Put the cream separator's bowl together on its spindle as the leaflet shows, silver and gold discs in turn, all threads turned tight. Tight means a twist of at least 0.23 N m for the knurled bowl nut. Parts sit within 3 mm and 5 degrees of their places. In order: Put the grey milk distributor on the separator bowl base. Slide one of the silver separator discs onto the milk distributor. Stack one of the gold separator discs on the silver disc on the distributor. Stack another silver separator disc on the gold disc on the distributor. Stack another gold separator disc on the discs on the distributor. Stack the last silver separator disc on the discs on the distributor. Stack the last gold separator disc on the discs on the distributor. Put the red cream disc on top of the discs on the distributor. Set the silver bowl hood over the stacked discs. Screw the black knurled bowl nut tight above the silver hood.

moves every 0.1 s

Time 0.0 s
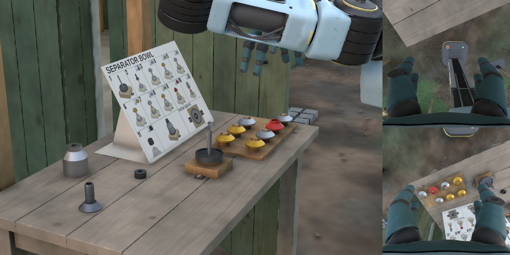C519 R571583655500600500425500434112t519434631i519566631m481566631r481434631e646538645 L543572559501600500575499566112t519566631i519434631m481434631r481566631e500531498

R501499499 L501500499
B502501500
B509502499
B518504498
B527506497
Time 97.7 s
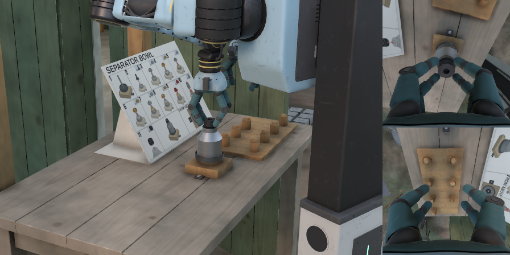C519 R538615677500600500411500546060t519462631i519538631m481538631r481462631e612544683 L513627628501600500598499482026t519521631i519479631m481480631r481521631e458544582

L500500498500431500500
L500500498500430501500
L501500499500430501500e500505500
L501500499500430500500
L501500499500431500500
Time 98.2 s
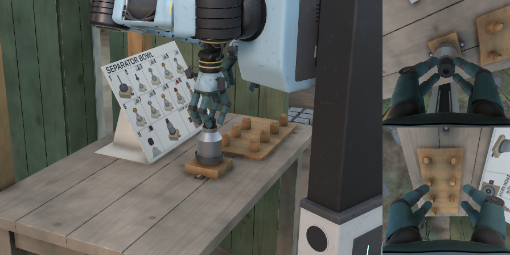C519 R538615677500600500411500546060t519462631i519538631m481538631r481462631e612544683 L513627628501600500565500576026t519521631i519479631m481480631r481521631e457547582

L500499499500431500500
L500499499500431500500
L500500499500430500500e499506498
L500500499500430500500
L500499499500430500500
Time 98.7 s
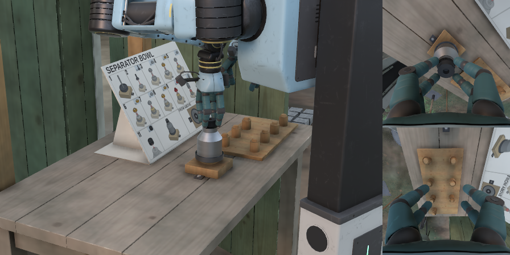C519 R538615677500600500411500546060t519462631i519538631m481538631r481462631e612544683 L513627628501600500468500595026t519521631i519479631m481480631r481521631e457550581

L500499498500430500500
L500500498500431500500
L500500499500431500500e500505499
L501500499500431500500
L501499499500430500500
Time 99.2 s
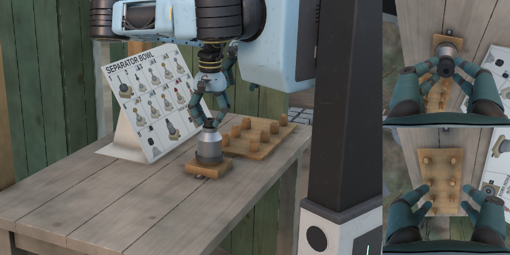C519 R538615677500600500411500546060t519462631i519538631m481538631r481462631e612544683 L513627628501600500402501520026t519521631i519479631m481480631r481521631e456553580

L501499499500434500500
L500500499500453500500
hold
hold
L500499498500498500500
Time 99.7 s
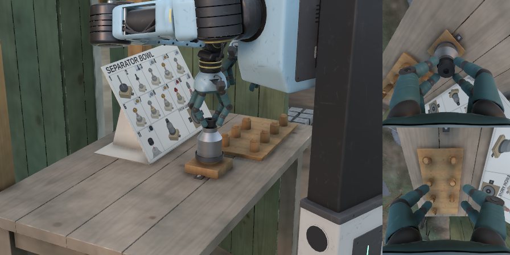C519 R538615677500600500411500546060t519462631i519538631m481538631r481462631e612544683 L513627628501600500405501469026t519521631i519479631m481480631r481521631e456556579

hold
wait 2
Lt500495500i500505500m500505500r500494500
L501500499
Lt500495500i500505500m500506500
Lt500495500i500505500m500505500r500495500
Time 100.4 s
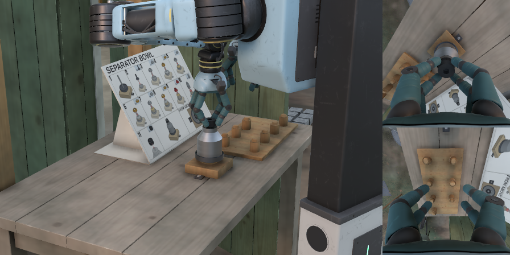C519 R538615677500600500411500546060t519462631i519538631m481538631r481462631e612544683 L513627628501600500405501469017t519516631i519483631m481484631r481516631e456556579

Lt500496499i500506498m500506498r500494498
Lt500490496i500516493m500516493r500484493
Lt500488495i500518492m500519491r500481491
Lt500491496i500514494m500516493r500484493
L500499499500512500500t500494497i500511495m500513494r500486494
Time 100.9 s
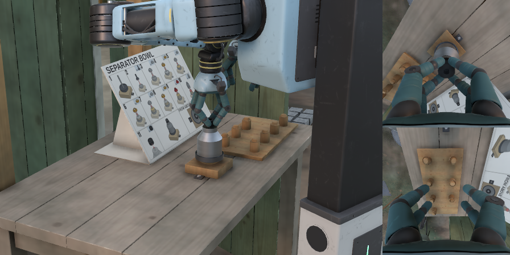C519 R538615677500600500411500546060t519462631i519538631m481538631r481462631e612544683 L513627628501600500405501469005t519511630i519490629m481489630r481512630e456556579

L500499499500534500500t500495498i500509496m500511495r500488495
L500499499500553500500t499496498i500508496m500510495r500489495
L500499499500564500500i500509496m500511495r500488495
L500499499500568500500t499494497i500511495m500513494r500487494e500489503
L500499499500569500500t500492497i500513494m500515493r500484493
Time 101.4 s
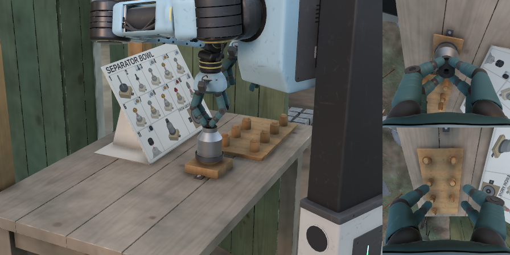C519 R538615677500600500411500546060t519462631i519538631m481538631r481462631e612544683 L513627628501600500408501539005t519511629i519490629m481489630r481512630e456554580

L500499499500569500500t500491496i500515493m500517492r500482492
L500499499500569500500i500516492r500482491
L500499499501569500500i500515492
L500499499501568500500i500514493m500516492r500483492
L500499499500568500500t499493497r500484492e501489503
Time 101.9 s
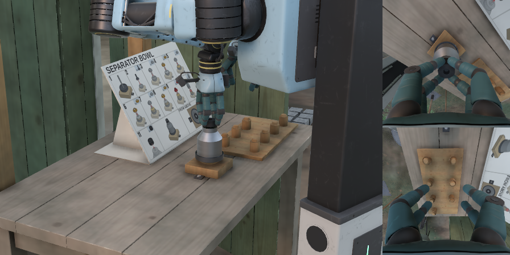C519 R538615677500600500411500546060t519462631i519538631m481538631r481462631e612544683 L513627628501600500486500599004t519510629i519490629m481489630r481511630e457550581

L500498499500569500500
L500498499500569500500
L501499499501569500500
L501499499501569500500
L501499499500569500500
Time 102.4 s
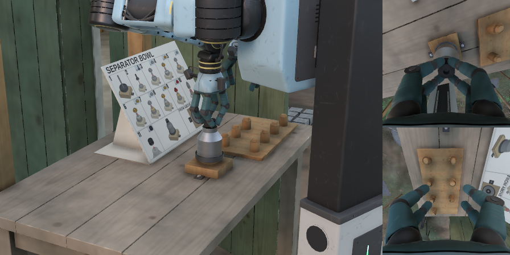C519 R538615677500600500411500546060t519462631i519538631m481538631r481462631e612544683 L513627628501600500578499563004t519510629i519490629m481489630r481511630e457547582

L501498499500569500500
L501498499500568500500
L501499498501568500500e500493502
L501499498501569500500
L500498498500569500500
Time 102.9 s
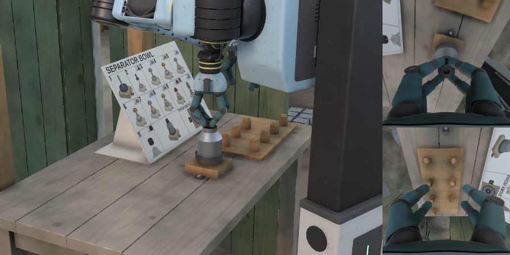C519 R538615677500600500411500546060t519462631i519538631m481538631r481462631e612544683 L513627628501600500594499467004t519510629i519490629m481489630r481511630e458544583

L500498498500569500500
L500499498500569500500
L500499498500569500500
L500499498500569500500
L500498498500568500500
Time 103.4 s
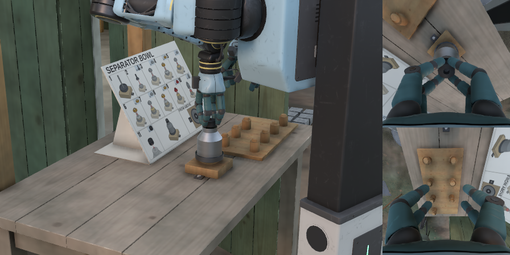C519 R538615677500600500411500546060t519462631i519538631m481538631r481462631e612544683 L513627628501600500520500402004t519510629i519490629m481489630r481511630e458543583

L500498498500568500500e502493502
L500499498500569500500
L500498498500557500500
L500498498500535500500
hold
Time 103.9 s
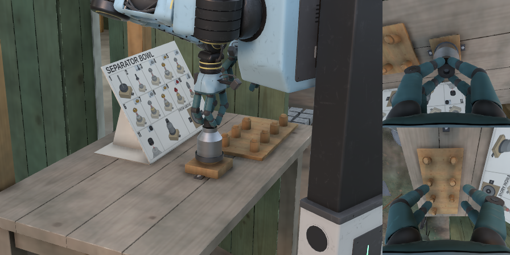C519 R538615677500600500411500546060t519462631i519538631m481538631r481462631e612544683 L513627628501600500437501422004t519510629i519490629m481489630r481511630e459541584

hold
Lt499497499i500508497m500510496r500489496
hold
hold
L500499498500498500500t500499499i500504498m500506497r500494497
L500499498500493500500t500505501i500496500m500497499r500502499
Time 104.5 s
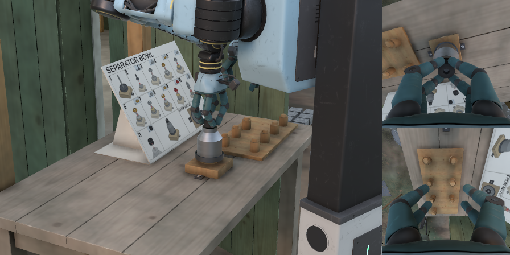C519 R538615677500600500411500546060t519462631i519538631m481538631r481462631e612544683 L513627628501600500435501424005t519511629i519489630m481488630r481512630e459541584

L500499498500479500500t500509502i500491502m500492501r500508501
L500499498500464500500t499509502i500490502m500491501r500509501
L500499499500449500500t499507501i500491501m500492501r500509501
L500499499500439500500t500503500i500496500m500496500r500504500
L500500499500434500500m500499500r500501500e499502499
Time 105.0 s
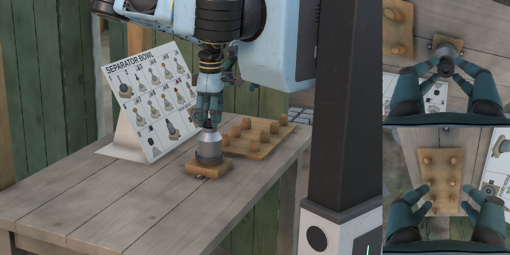C519 R538615677500600500411500546060t519462631i519538631m481538631r481462631e612544683 L513627628501600500484500401026t518521631i519479631m481479631r481521631e458542583

L500500499500432500500t500499500
L500500499500431500500
L500499499501430500500
L500499499501430500500
L500500499500430500500
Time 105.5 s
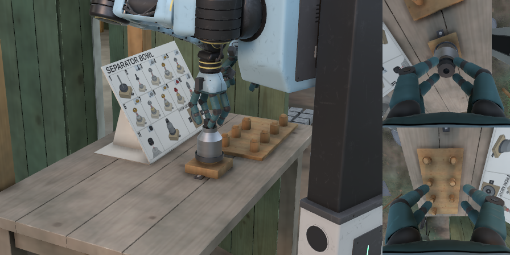C519 R538615677500600500411500546060t519462631i519538631m481538631r481462631e612544683 L513627628501600500577499436025t518520631i519479631m481479631r481521631e458544583

L500500499500431500500
L501500499500431500500e500504500
L500499498500431500500
L500499498500430500500
L500499498500430500500
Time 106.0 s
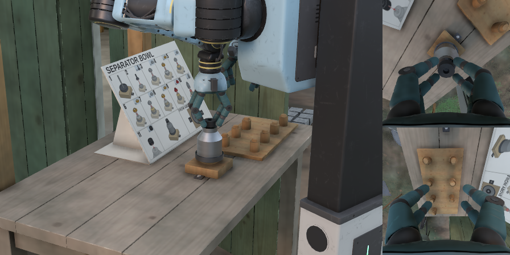C519 R538615677500600500411500546060t519462631i519538631m481538631r481462631e612544683 L513627628501600500594499533025t518520631i519479631m481479631r481521631e457546582

L501500499500430500500
L501500499500431500500
L500500499500431500500e501506500
L500499499500431500500
L500499499500430500500
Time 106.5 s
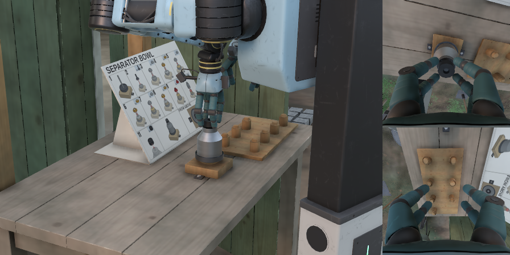C519 R538615677500600500411500546060t519462631i519538631m481538631r481462631e612543683 L513627628501600500519499598025t518520631i519479631m481479631r481521631e457549581

L500500499500430500500
L500500499500430500500e500507499
L500500499500431500500
L500499499500431500500
L500499498500431500500
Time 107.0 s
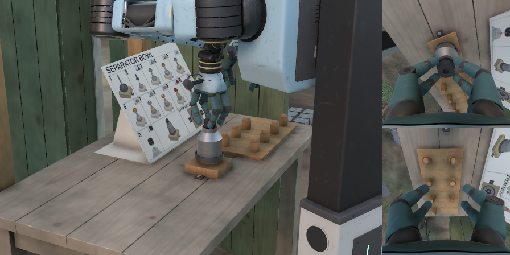C519 R538615677500600500411500546060t519462631i519538631m481538631r481462631e612544683 L513627628501600500425500566025t518520631i519479631m481479631r481521631e456552580

L501500498500431500500
L501500498500430500500e500508498
L501500499500434500500
L500499499500453500500
L500500499
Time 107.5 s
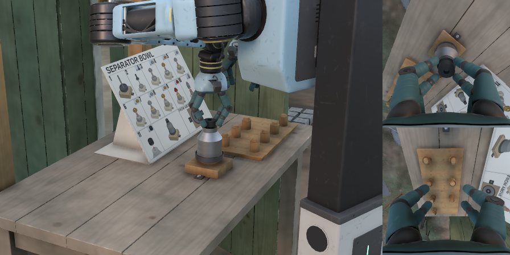C519 R538615677500600500411500546060t519462631i519538631m481538631r481462631e612544683 L513627628500600500403500477025t518520631i519479631m481479631r481521631e456556579

hold
hold
hold
hold
Lt500495500i500505500m500505500r500495500
hold
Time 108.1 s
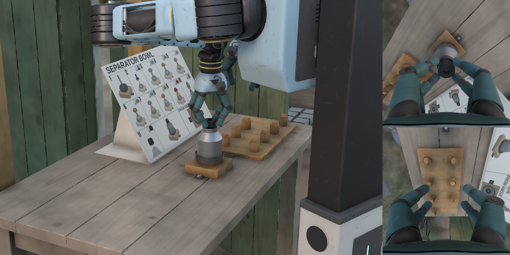C519 R538615677500600500411500546060t519462631i519538631m481538631r481462631e612544683 L513627628500600500405500470021t518518631i519481631m481481631r481519631e456556579

Lt500495500r500495500
Lt500496500i500505500m500505500r500495500
Lt500497500i500505500r500496500
Lt500495497i500507497m500507497r500493497
Lt500490496i500513494m500514494r500486494
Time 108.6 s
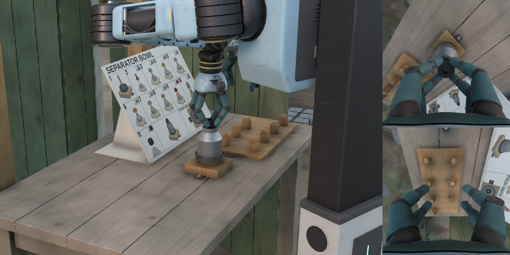C519 R538615677500600500411500546060t519462631i519538631m481538631r481462631e612544683 L513627628500600500405500470010t518513630i519487630m481486631r481513630e456556579

Lt500489495i500515493m500516493r500484493
L500499499500512500500t500489495i500515493m500516492r500484492
L500499499500534500500i500515493m500516492r500484492
L500499499500553500500
L501499499500564500500e500490503
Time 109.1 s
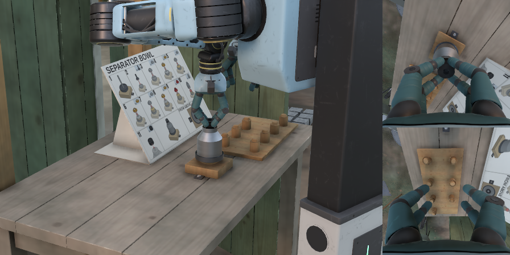C519 R538615677500600500411500546060t519462631i519538631m481538631r481462631e612544683 L513628628500600500401500511005t519510629i519489629m481488629r481511630e456555579

L501499499500567500500t500490496i500516492m500517492r500483492
L500498499500568500500i500517491r500482491
L500499499500569500500
L500499499500569500500t499491496i500516492r500483491
L500499499500569500500e501491503
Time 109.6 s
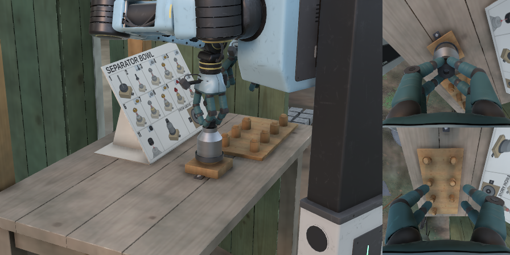C519 R538615677500600500411500546060t519462631i519538631m481538631r481462631e612544683 L513628628501600500457500590003t519509629i519490629m481489629r481511629e457552581

L500498499500568500500t499493497i500514493m500515493r500484493
L500498499500568500500
L501499499500569500500
L500499499500569500500r500485493
L500499499500569500500t499493497i500513494m500514494r500486493e501490503
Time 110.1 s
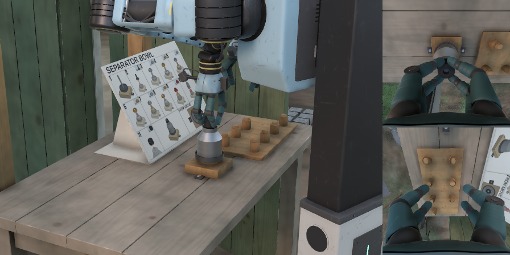C519 R538615677500600500411500546060t519462631i519538631m481538631r481462631e612544683 L513628628501600500555500584003t519509629i519490629m481489629r481511630e457549582

Re498498500 L500499499500569500500
L500498499500569500500t499494497
L500499499500568500500
L500499498501568499500
L500499499500569500500
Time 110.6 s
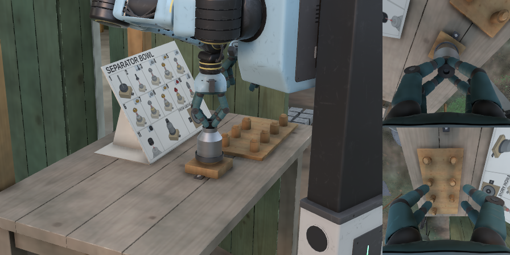C519 R538615677500600500411500546060t519462631i519538631m481538631r481462631e612543683 L513628628501600500600499497004t519509629i519490629m481489630r481511630e458545583

L500499499500569500500
L500499499500569500500
L500499498500569500500
L500499498500569500500
L500499499500568500500
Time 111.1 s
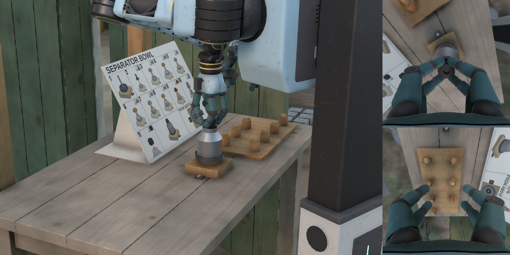C519 R538615677500600500411500546060t519462631i519538631m481538631r481462631e612543683 L513628628500600500549500413004t519509629i519490629m481489630r481511630e458543583

L500499499500568500500
L500499499500569500500e502494502
L500499499500569500500
L500498499500569500500
L500499499500556500500
